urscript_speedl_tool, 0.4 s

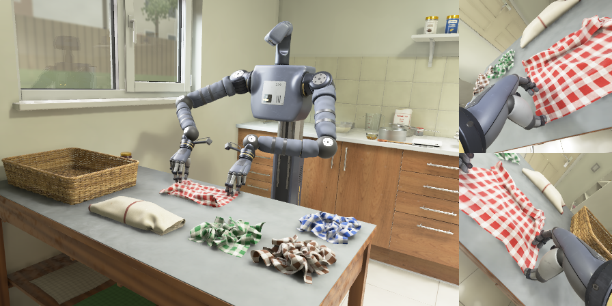R -196 443 1513, -2 100 -7, -33 -8 -94, 56, tips 15 11 124, 24 83 126, 6 82 125, -10 40 66, -22 39 59. L 37 443 1357, -4 100 -7, 45 8 89, 56, tips 15 -11 124, 24 -82 125, 6 -82 125, -10 -41 66, -21 -39 60. Base. Camera 463, 1 21 98, 100 -4 0

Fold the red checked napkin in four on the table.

speedl(in_tool([0.000, 0.000, 0.013, 0.00, 0.00, 0.00]), a=5) # right
rq_move(105) # right
set_thumb([0.000, 0.000, 0.000]) # right
set_index([0.000, 0.000, 0.000]) # right
set_middle([0.000, 0.000, 0.000]) # right
set_ring([0.000, 0.000, 0.000]) # right
set_little([0.000, 0.000, 0.000]) # right
speedl(in_tool([0.000, 0.001, 0.008, 0.00, 0.00, 0.00]), a=5) # left
rq_move(106) # left
set_thumb([0.000, 0.000, 0.000]) # left
set_index([0.000, 0.000, 0.000]) # left
set_middle([0.000, 0.000, 0.000]) # left
set_ring([0.000, 0.000, 0.000]) # left
set_little([0.000, 0.000, 0.000]) # left
set_base([0.000, 0.000, 0.000])
